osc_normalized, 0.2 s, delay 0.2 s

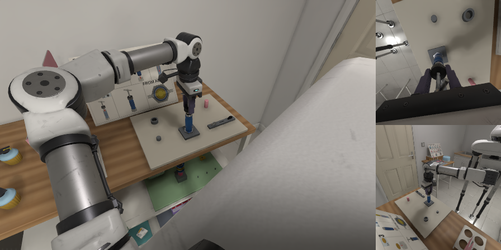R 606 -423 1011, 0 -1 -100, 95 -32 0, 35. Camera 230 -57 1409, 53 -51 -68, -69 -72 0

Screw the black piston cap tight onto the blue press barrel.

[0.001, -0.002, -0.030, 0.000, 0.000, 0.000, 0.99]
